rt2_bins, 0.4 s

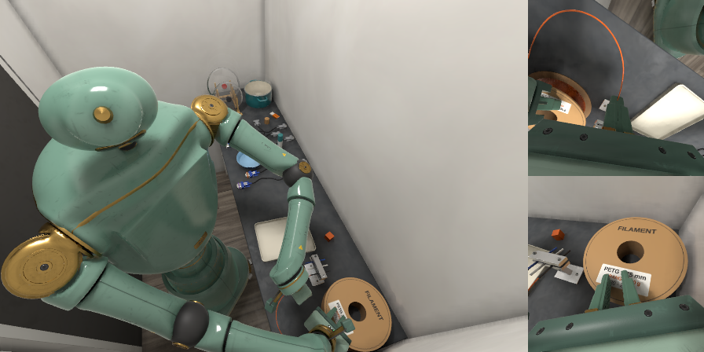R 610 37 70, 21 70 -68, 96 -29 0, 20. L 466 45 94, 10 19 -98, -89 45 0, 0. Base. Camera 486 -172 897, -31 54 -78, 87 49 -1

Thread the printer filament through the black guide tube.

0 128 128 128 128 128 128 209 132 134 128 117 134 123 255 128 128 128
